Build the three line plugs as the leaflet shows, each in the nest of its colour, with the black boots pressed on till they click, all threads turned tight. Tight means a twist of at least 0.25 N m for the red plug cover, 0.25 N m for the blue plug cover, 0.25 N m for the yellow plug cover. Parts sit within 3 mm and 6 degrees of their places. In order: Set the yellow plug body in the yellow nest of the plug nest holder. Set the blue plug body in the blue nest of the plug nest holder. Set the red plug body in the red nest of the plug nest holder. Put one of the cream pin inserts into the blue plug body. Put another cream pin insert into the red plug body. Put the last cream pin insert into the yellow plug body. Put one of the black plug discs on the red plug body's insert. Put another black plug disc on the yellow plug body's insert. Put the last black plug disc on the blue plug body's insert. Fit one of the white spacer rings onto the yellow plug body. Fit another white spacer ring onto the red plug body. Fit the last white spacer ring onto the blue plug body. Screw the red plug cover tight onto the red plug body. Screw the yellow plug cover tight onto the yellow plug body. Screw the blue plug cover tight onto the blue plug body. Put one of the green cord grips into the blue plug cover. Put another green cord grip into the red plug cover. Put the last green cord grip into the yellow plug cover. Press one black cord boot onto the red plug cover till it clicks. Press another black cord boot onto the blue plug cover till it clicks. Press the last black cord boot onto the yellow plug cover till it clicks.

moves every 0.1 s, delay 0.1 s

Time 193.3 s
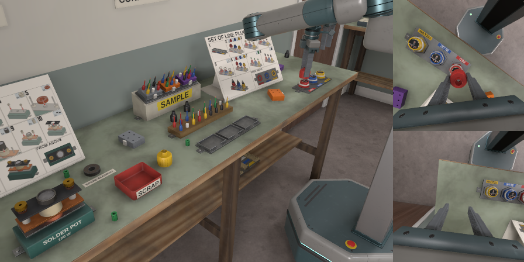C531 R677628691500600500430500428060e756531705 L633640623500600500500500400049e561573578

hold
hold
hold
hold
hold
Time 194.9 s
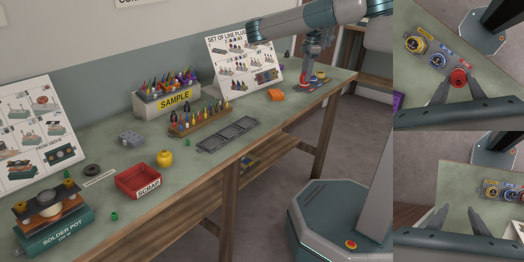C531 R677628691500600500430500428060e756531705 L635647624500600500501500400049e563578578

hold
hold
L500502498500516500500
L500502498500534500500
L500502498500553500500e497478510
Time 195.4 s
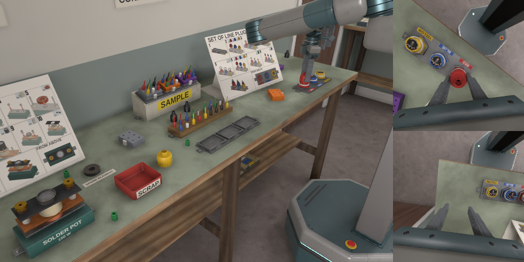C531 R677628691500600500430500428060e756531705 L635647624500600500501500400049e563578578

L501502498500566500500
L500502498500574500500
L500502498500578500500
L500502498500580500500e500470513
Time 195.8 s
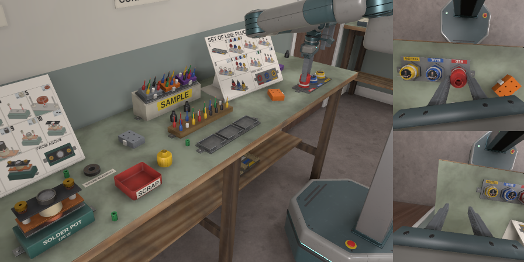C531 R677628691500600500430500428060e756531705 L635647624500600500438500422049e562570581

L500502498500580501500
L500502498500580501500
L500502498500580501500
L500502498500580500500e505472513
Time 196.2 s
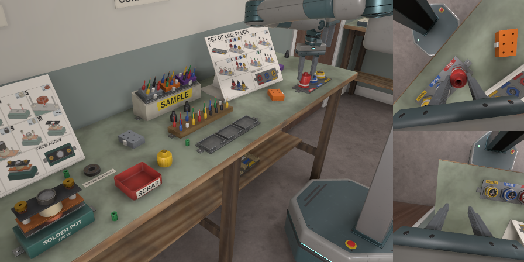C531 R677628691500600500430500428060e756531705 L635647624500600500400500499049e562560585

L500502499500580500500
L500502499500580501500
L500502499500580501500
L500502499500580501500
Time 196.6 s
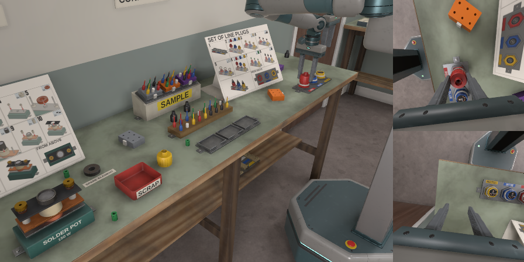C531 R677628691500600500430500428060e756531705 L635647624500600500436500577049e563551589

L500502499500580500500
L500502499500580500500e509474512
L500502499500580501500
L500501499500580501500
